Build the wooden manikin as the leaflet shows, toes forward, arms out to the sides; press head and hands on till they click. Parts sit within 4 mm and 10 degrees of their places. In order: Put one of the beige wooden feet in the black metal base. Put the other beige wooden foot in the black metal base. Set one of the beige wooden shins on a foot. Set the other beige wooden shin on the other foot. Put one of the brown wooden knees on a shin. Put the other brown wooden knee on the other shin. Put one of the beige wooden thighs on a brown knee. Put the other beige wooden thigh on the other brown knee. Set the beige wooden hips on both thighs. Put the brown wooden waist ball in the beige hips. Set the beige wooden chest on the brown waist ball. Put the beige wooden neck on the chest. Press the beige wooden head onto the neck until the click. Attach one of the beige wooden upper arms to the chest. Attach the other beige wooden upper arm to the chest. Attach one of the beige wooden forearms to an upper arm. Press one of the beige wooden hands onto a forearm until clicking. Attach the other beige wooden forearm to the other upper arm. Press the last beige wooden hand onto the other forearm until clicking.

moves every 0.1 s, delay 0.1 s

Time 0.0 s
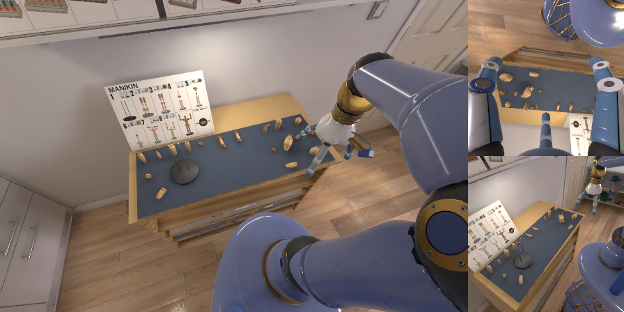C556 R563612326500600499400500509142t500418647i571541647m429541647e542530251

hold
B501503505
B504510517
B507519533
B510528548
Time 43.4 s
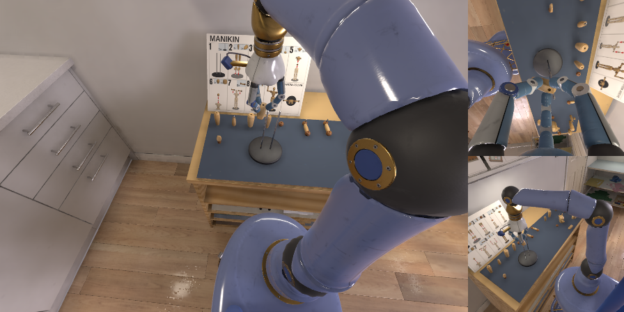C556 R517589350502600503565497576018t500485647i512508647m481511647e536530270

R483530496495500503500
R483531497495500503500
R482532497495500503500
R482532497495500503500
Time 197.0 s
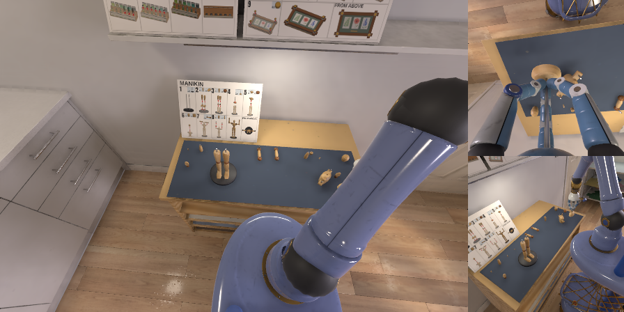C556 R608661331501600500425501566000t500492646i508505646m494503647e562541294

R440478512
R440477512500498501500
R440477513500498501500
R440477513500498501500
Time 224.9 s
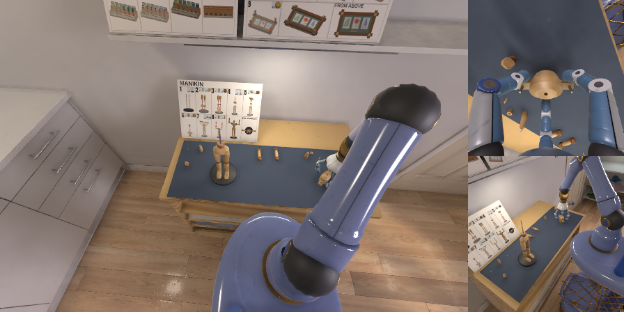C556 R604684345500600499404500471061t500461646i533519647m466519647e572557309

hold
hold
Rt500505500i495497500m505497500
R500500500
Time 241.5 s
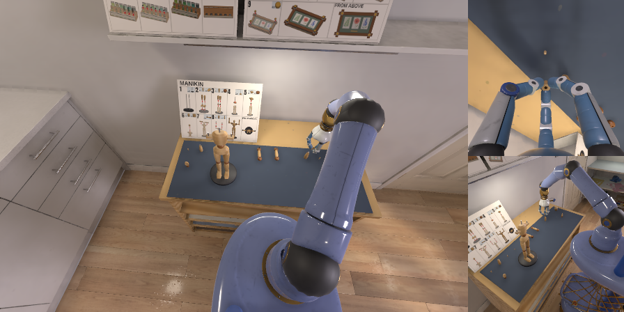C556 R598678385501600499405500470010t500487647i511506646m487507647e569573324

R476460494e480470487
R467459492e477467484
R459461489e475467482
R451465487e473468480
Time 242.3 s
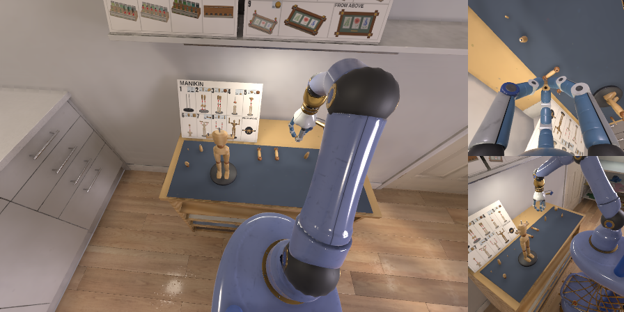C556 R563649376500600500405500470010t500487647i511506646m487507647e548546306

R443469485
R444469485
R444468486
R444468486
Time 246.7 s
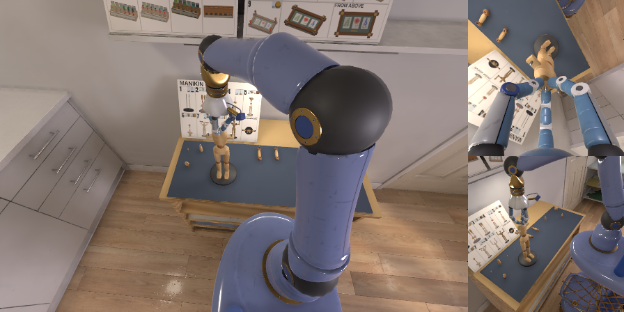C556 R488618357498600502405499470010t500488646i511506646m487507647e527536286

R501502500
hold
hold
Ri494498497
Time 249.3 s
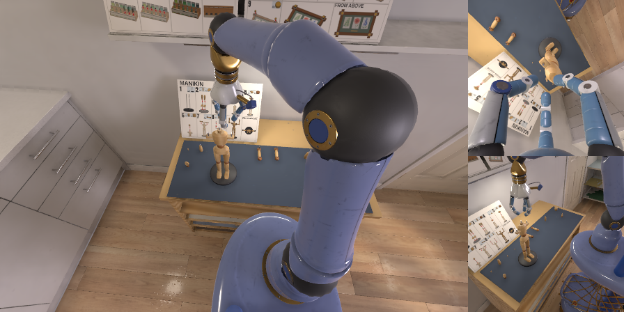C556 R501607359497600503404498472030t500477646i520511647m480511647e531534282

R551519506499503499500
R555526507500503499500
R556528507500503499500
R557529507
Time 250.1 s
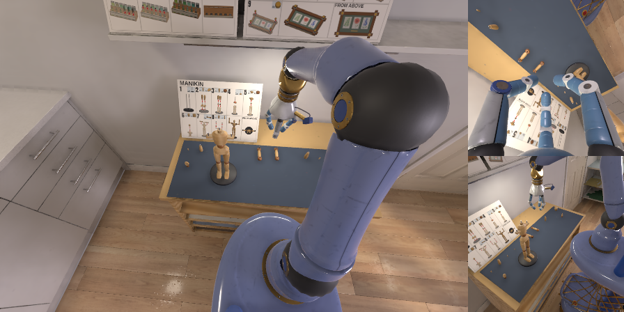C556 R549631364498600501402498480030t500477646i520511647m480511647e541536289

R557529507500503499500
R555528507500503499500
R556528507500503499500
R557529507500503499500
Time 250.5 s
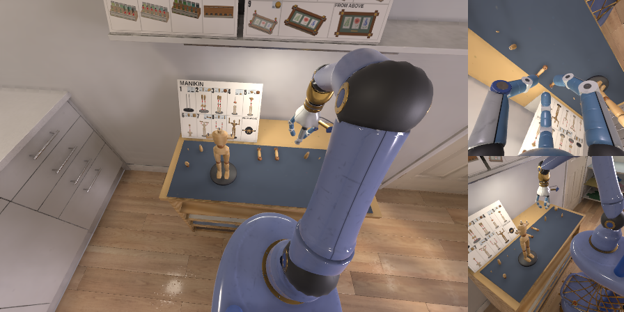C556 R573644367499600500401499484030t500477646i520511647m480511647e548541299

R557529508501503499500
R556528508501503499500
R556528508500503499500
R556529508500503499500
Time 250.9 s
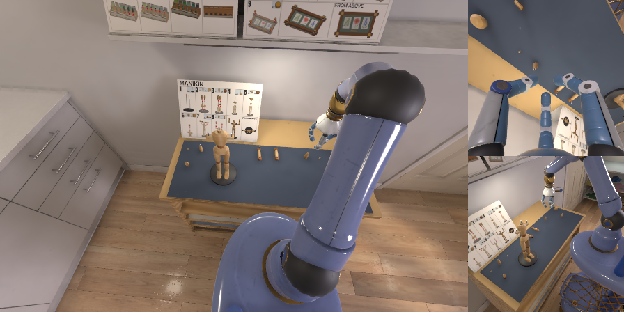C556 R594655370499600499401499488030t500477646i520511647m480511647e560551309

R556529508501503499500
R557529508501503499500
R556529508500503499500
R552527508500503499500
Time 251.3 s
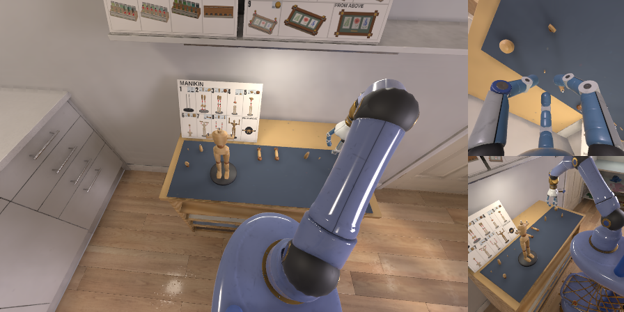C556 R621669373499600498400499492030t500477646i520511647m480511647e575566316

R547524507
R538519506501502499500e521535508
R530515505e515529505
R519510504501501499500
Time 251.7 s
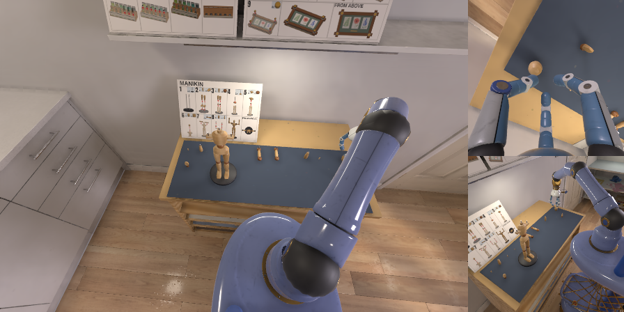C556 R635676375499600498400499494030t500477646i520511647m480511647e585582320

R512506503
R505502502
R501501501
hold
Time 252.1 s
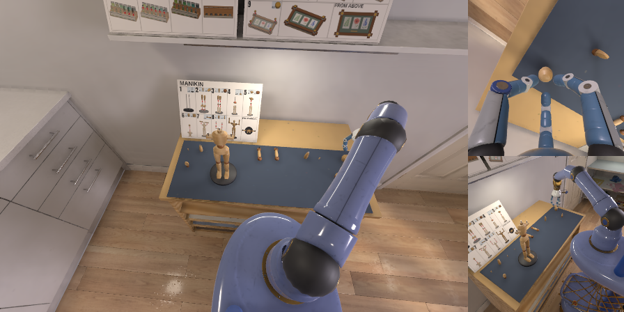C556 R639678375500600499400500495030t500477646i520511647m480511647e587586320

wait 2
R500502500t500494500i505503500m495503499
R500505500t500491500i508505500m492505499
R500512500
R500518500
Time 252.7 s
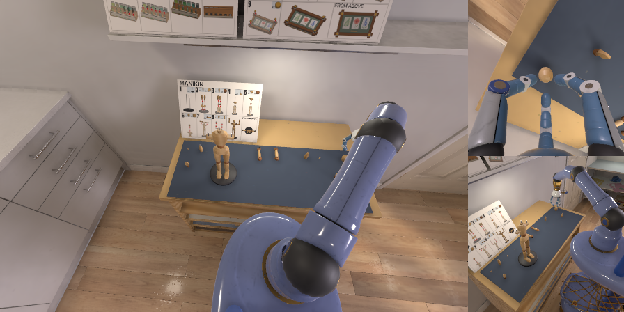C556 R639680376500600499400500495041t500471646i524514647m475514646e588587321

R500521500
R500520500501501499500
R500514500
R500507500500500500500
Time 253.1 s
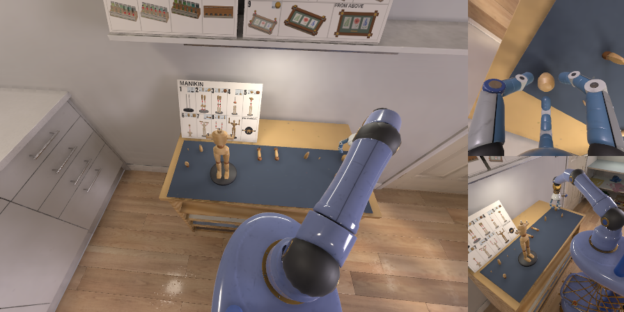C556 R639688375501600499400501496048t500468646i528516647m472516646e588591322

hold
hold
hold
Rt500505500i496497500m503498500
R500500500
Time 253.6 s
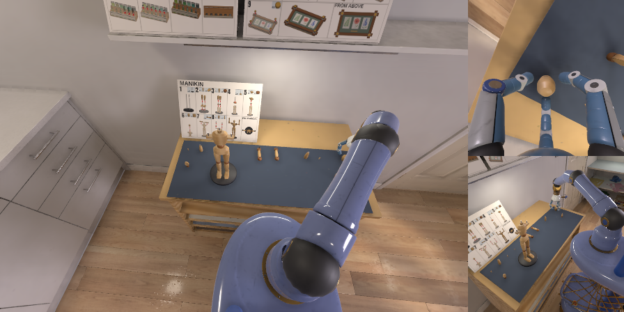C556 R639689376500600499400500495048t500468646i528516647m472516646e589592322

Ri496497500m503498500
Rt500505500i496498500m503498500
Ri496498500m503498500
Rt500504500i496498500m503498500
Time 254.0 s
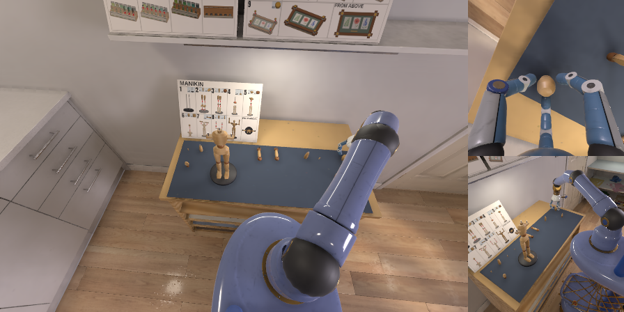C556 R639689376500600499400500495037t500475646i523513647m476514646e589592322

Rt500504500i496498500m504498500
Rt500504500i496498500
Rt500505500i495497500m504498500
Rt500499500i500500499
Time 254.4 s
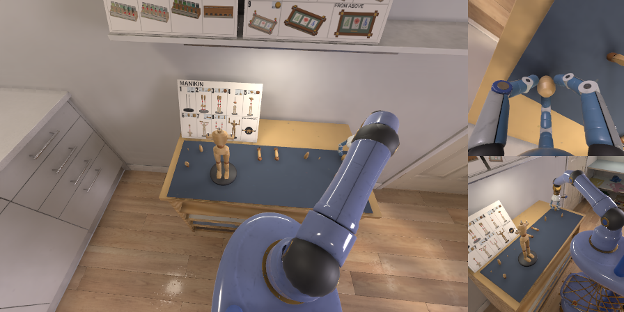C556 R639689376500600499400500495028t500479647i519511647m480512646e589592322

R500499500m504498501
R500498500t500504499i495497498m502499499
R500494500t500509497i490494496m507496496
R500490500t500510496i487493495m509495495
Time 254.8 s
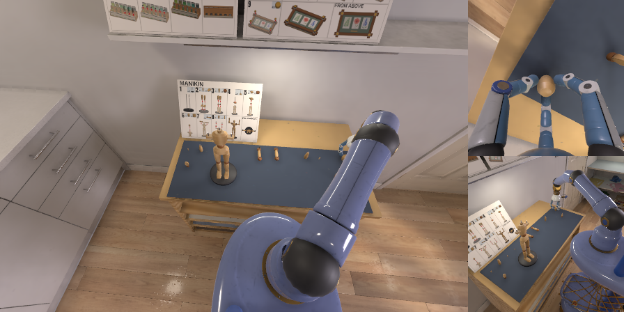C556 R639689375500600499400500495027t500479647i519511646m481511647e589591322

R499486500i489493495
R497483500t500508497
R492479499
R485475498
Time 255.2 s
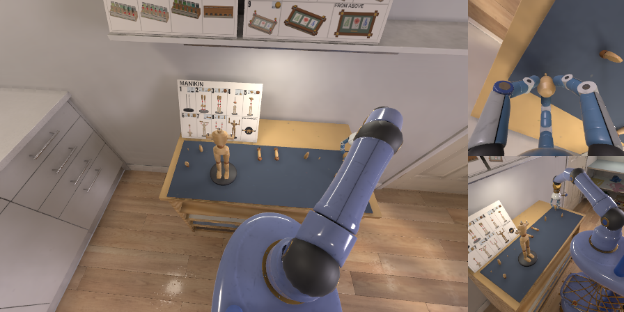C556 R638682376500600499400500496026t500480646i518511646m481511646e587585321

R476473497
R468472496
R459472495
R451471494t500510496i487491494m511494495e466460491
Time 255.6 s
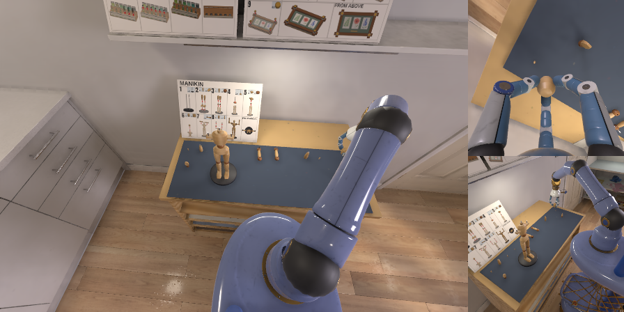C556 R624669374501600500400501496026t500480647i518511646m481511646e578570318

R446471493t500511495i486491493m512494494e463461489
R443471493i485490493m513493494e464464485
R444471493e466468483
R444471493t500511495m513494494
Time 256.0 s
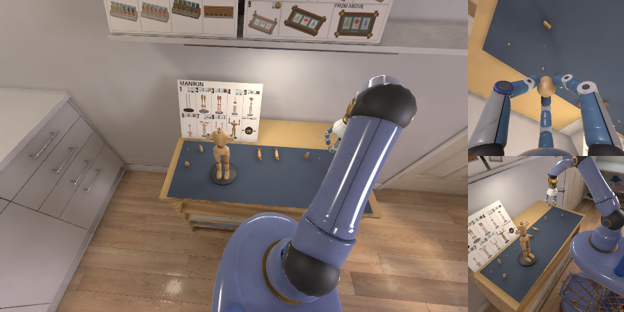C556 R604659371501600500400501496025t500480646i517511646m482511646e562553311

R443471493
R443471493
R443471493
R443471493
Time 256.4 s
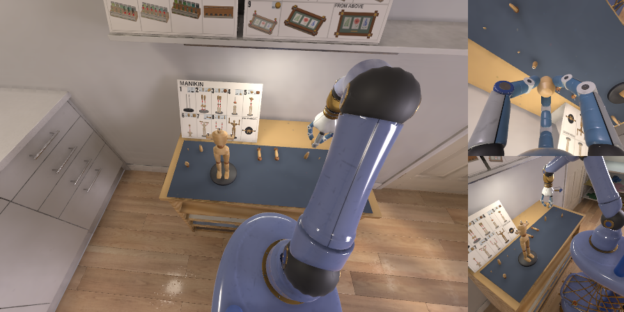C556 R580646368501600500400501496025t500480646i517511647m482511646e550543301

R444471493
R443470493
R443471494
R444471493
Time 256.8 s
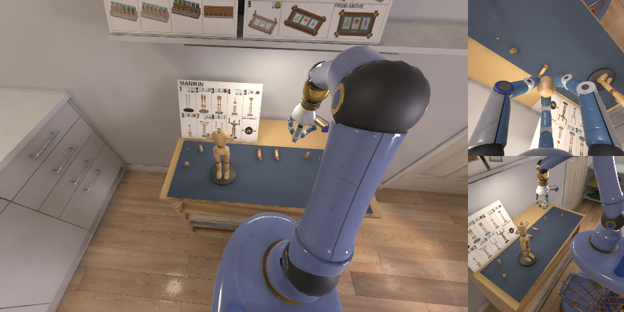C556 R555634365501600500400501496025t500480646i517511647m482511646e541537291

R443471493
R443471494
R443471494499500500500
R444471494
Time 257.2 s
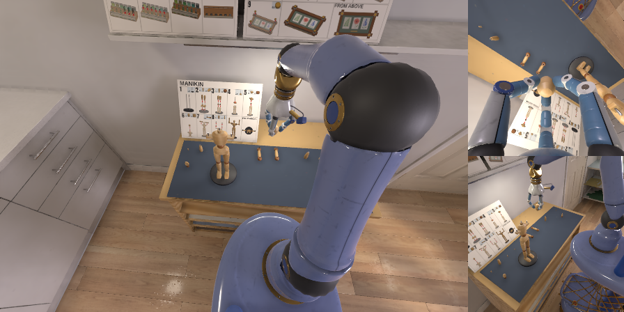C556 R532622363501600500400501496025t500480646i517511647m482511646e536534285

R444471493i485491491m512494495
R444471493
R446473494
R450475495
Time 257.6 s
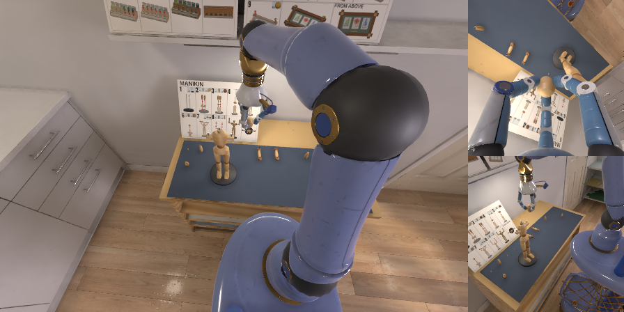C556 R507609360502600500400502496025t500480646i517511646m481511646e531534284

R458479495
R466483496
R475488497
R484492498
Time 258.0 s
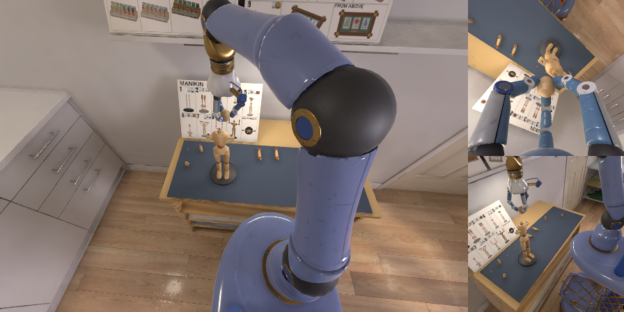C556 R490601358502600499400502496025t500480646i517511646m481511646e526536286

R492495499t499508497i490493495m508496497
Rt499508497
Rt499508497
Rt499508497m509496497
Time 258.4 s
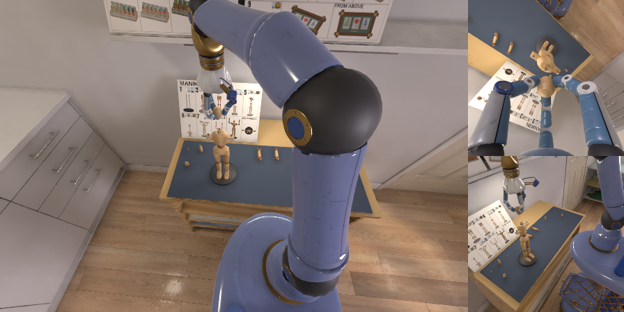C556 R487599358501600499400501496025t500480647i517511646m481511646e526536287

hold
hold
hold
hold
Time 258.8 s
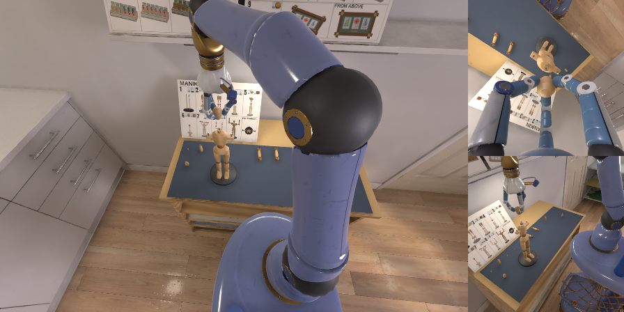C556 R487599358501600499400501496025t500480647i517511646m481511647e526536287

R500502500
R500505499501500501500
R501509499503500501500
R501512498504500501500
R501514498504500502500t499509497i489492495m510496496
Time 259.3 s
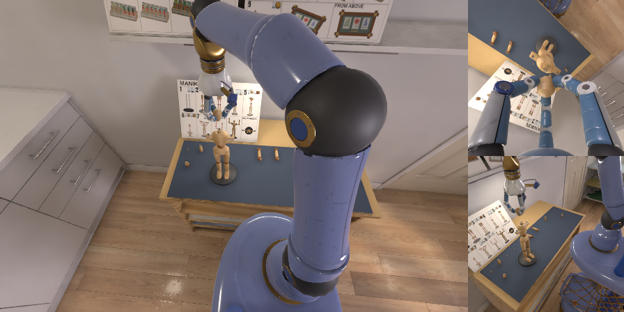C556 R487603357500600503400500496025t500480647i517511646m481511647e527535284

R501514499504500502500t499508497i490493495m509496496
R501512499t499509496i488492494m511495495
R500510499t499510496i486491493m512494495
R500508500t499508496i489493494m509496496
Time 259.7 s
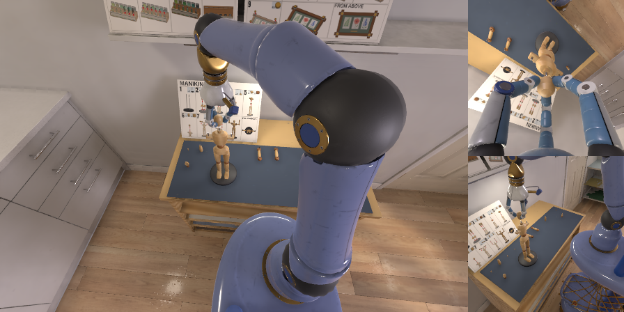C556 R488608357498600506400498496025t500481647i517511646m481512647e528534282

R500506500t499508496
R501504500t499508496
R500503500t499508497
Rt499509497i488492494m510495496
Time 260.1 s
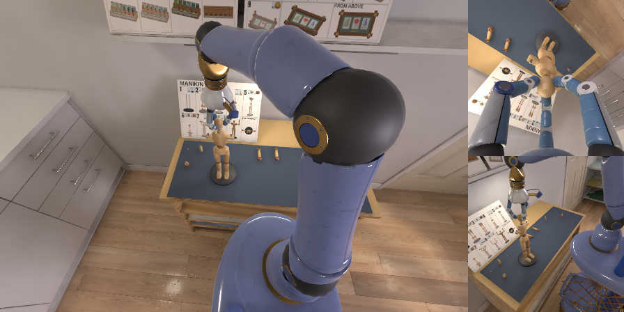C556 R488610357498600506400498496025t500481646i517511646m481512646e527534283

Rt499510496i486491493m512494495
Rt499511495i485491492m513493494
Rt499511495
Rt499511495
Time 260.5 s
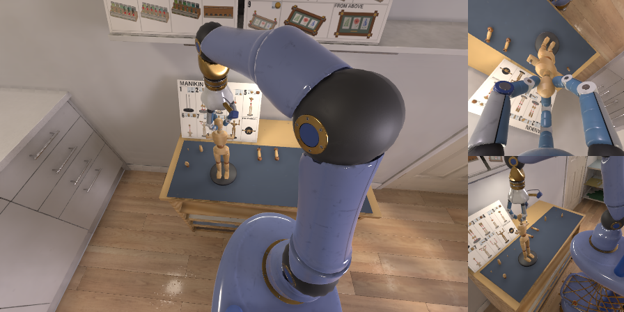C556 R488610357498600506400499496025t500481646i516511646m481511646e527534283

Rt499511495
hold
Rt499511495
R500501500t499513494i482488490m516492492
R500502500t499522489i473483481m526486484
R500503500t499526485i468480475m532483479
R500505500t499526485i468480475
